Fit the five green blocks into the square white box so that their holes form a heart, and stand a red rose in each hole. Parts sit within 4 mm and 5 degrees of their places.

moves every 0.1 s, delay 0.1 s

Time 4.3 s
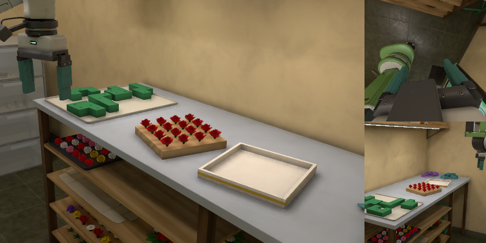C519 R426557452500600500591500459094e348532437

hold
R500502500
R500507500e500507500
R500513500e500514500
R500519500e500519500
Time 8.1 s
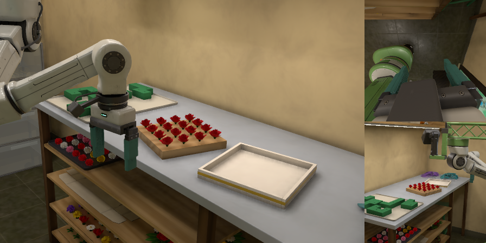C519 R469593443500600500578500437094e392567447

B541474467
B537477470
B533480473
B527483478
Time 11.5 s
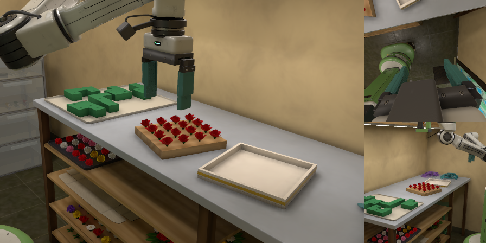C519 R493550432500600500568500426094e415524448

R500481500e500480500
R500486500e499484501
R500492500e500490501
hold
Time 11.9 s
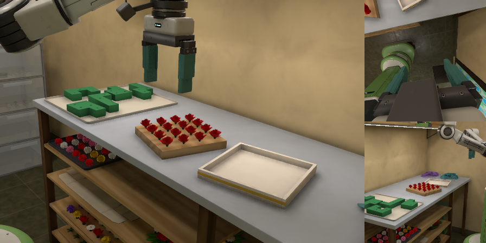C519 R493543432500600500568500426094e415517448

hold
hold
R500498500
hold
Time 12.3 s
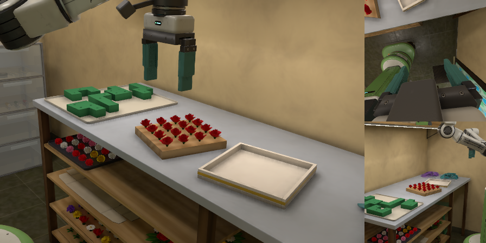C519 R493543432500600500568500426094e415517448

hold
R501501501
R502503502
R504507504500499499500e503510504
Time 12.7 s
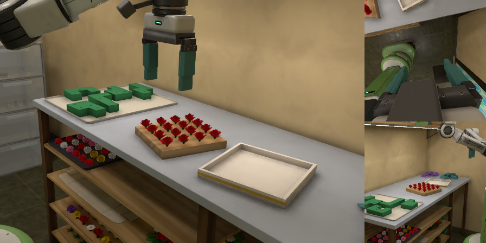C519 R494544432500600500568500426094e416518448

R507510506e505513505
R510514509500499498500e507515506
R512516511500498498500e508519508
R513519513500498498500e510523511
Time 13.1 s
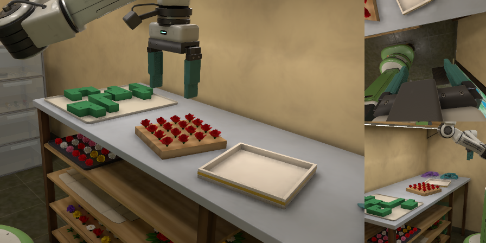C519 R498549436503600500569498428094e418524451

R515522516500498497500e511525513
R517524519500498497500e512528515
R519525523500498497500e514530518
R520526527500497496500e514531522
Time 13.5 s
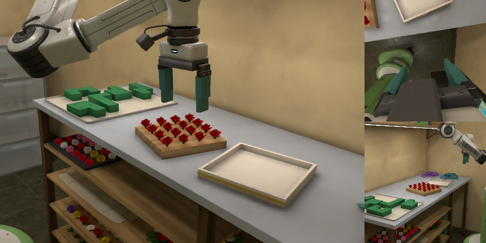C519 R505560444507600501571495430094e423536458

R520527530501497496500e514533526
R521528534501498496500e515534529
R521528538500498496500e515533532
R521526542500497495500e514533536
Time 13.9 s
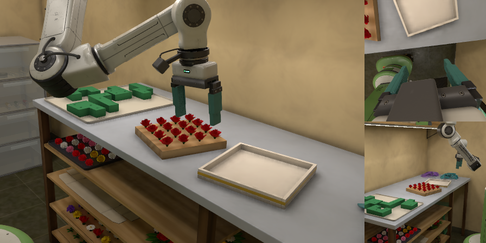C519 R513572459513599502573492433094e429551470

R520524545501497495500e514532540
R519523548501498495500e513530543
R517521551501498496500e512528546
R515518553501498496500e510526549
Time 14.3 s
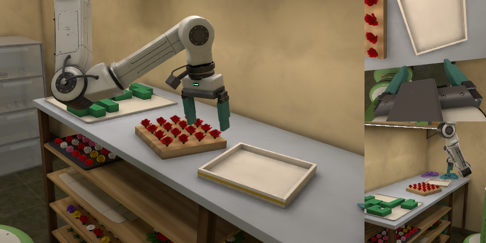C519 R521582480520598504575488435094e434564489

R513516554502499496500e508523551
R511513555502499496500e506520553
R508510556501499496500e504516554
R505506556501499496500e501513554
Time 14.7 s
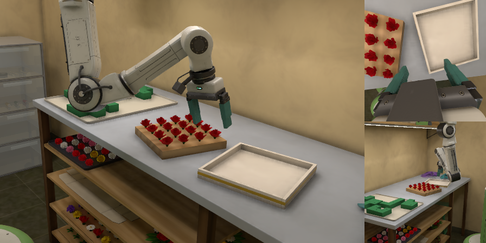C519 R525588504526596507576485436094e437572512

R503504554502500496500e500509553
R501502552502500497500e498506552
R498499550502500498500e497503551
R496497548502500498500e495500549
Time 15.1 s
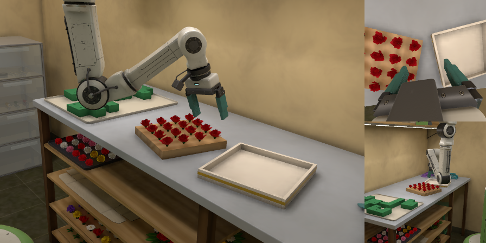C519 R525589527530595510575483436094e435575535

R495495545502501498500e493498546
R493495543502501499500e491496543
R492493537502501499500e492494540
R491492534502500499500e491493536
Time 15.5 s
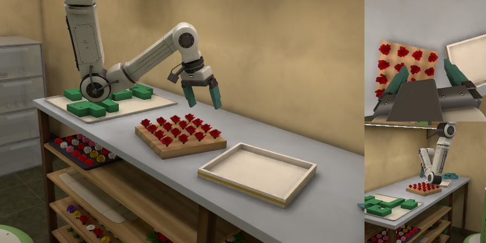C519 R522587543532594513574483435094e432574549

R491492530e491492532
R491493527501501500500e492491529
R492493523e492492526
R492493520501501500500e493492521
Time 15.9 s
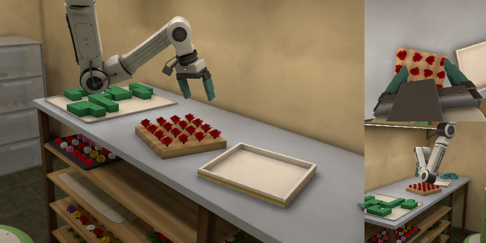C519 R517583557533593514573484434094e427570566

R493494515e494493517
R495496512501500500500e496494513
R497497509501500500500e497496510
R498498505
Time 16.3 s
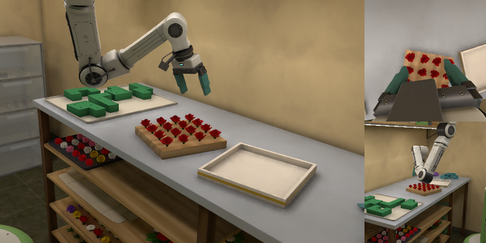C519 R515581562533593515573485433094e425568572

hold
hold
hold
R499500501
R497502507500499501500
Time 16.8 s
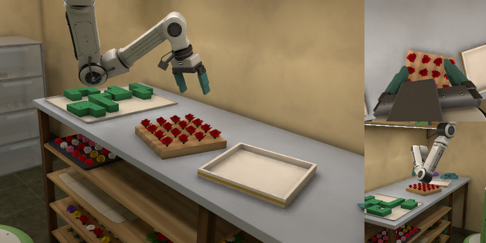C519 R514581563533593515572485433094e424567573

R494504515500498502500e495495509
R491507525499496504500e491492515
R486509534499494505500e486489519
R480510543498492506500e481486522
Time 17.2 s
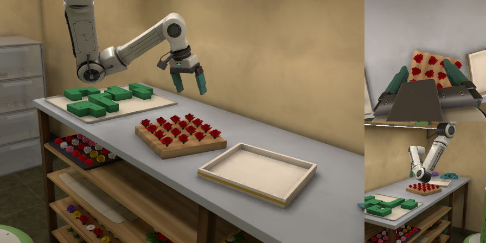C519 R511583571529594516576487436094e422565576

R473510552498490507500e475483525
R466509559497488507500e470479526
R458508563496485507500e464475525
R449505566495483508500e460471524
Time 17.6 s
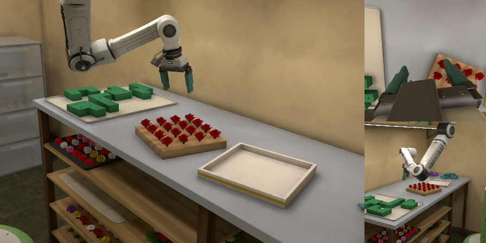C519 R495588597515598515588494453094e407555589

R440501567495481508500e456467521
R432496566494479507500e452464517
R426491563494477505500e449461512
R421486558494476504500e449459506
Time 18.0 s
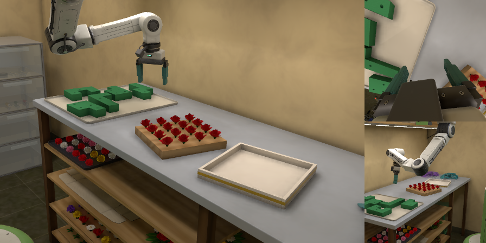C519 R465587625502600509598500482094e386540596

R417481552495475503500e450457500
R417476546496474502500e452456495
R418472538497474501500e456457491
R421470531497476500500e460458487
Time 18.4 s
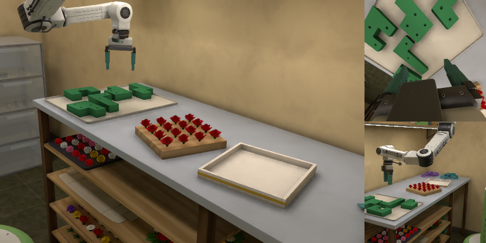C519 R429577644497600501598502521094e365521593

R426469525498477500500e464460484
R433469519500479499500e470464483
R442472513500481499500e475469483
R451475509500484499500e480473485
